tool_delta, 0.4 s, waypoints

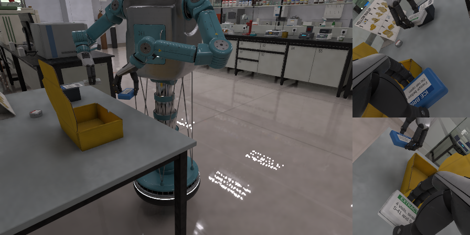R -420 295 1122, 0 100 0, 42 0 -91, 47, tips 15 12 124, 21 73 125, 4 73 125. L -213 304 962, 0 100 0, 98 0 -20, 51, tips 15 -14 124, 21 -79 125, 4 -80 125. Base. Camera 1247, 0 41 91, 100 1 0

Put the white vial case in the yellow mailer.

R499500500500500500486t501522497i500487497m500492498 L499499500500500500485t501480497i500513498m500507499 B594505501
